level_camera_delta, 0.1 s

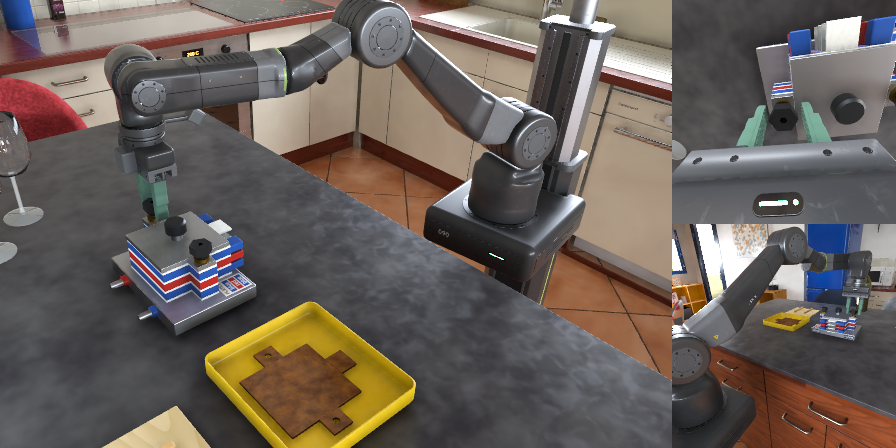R -286 507 847, 0 100 0, 64 0 -77, 42. Base. Camera 628, 2 53 85, 100 -4 0

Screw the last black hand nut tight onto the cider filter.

R499498499499460500500 B500500500
